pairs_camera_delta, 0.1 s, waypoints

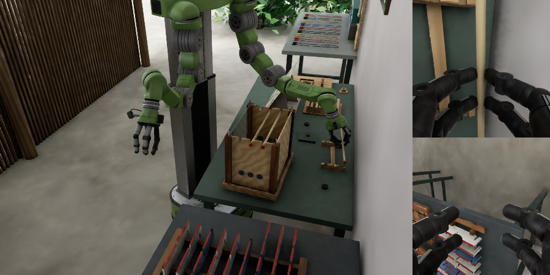R -221 47 1311, -13 99 -2, 24 5 97, 46, tips 18 -31 147, 18 31 147, -18 31 147, -18 -31 147. L 662 22 1753, 44 82 38, 86 -24 -46, 5, tips 18 10 147, 18 -11 147, -18 -11 147, -18 11 147. Base. Camera 1085, -4 -84 -54

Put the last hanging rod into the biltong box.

R: position x=+0 y=+0 z=+0 rotation rx=+0.1 ry=+0.0 rz=+0.4 grip=-1 thumb thumb_x=+0 thumb_y=+0 thumb_z=+0 index index_x=+0 index_y=+0 index_z=+0 middle middle_x=+0 middle_y=+0 middle_z=+0 ring ring_x=+0 ring_y=+0 ring_z=+0 | L: position x=-32 y=-40 z=-43 rotation rx=-0.3 ry=+0.6 rz=+0.0 grip=-4 thumb thumb_x=+0 thumb_y=-4 thumb_z=-2 index index_x=+0 index_y=+6 index_z=-2 middle middle_x=+0 middle_y=+6 middle_z=-2 ring ring_x=+0 ring_y=-5 ring_z=-2 | base forward=+0 left=+0 turn_left=+0.0
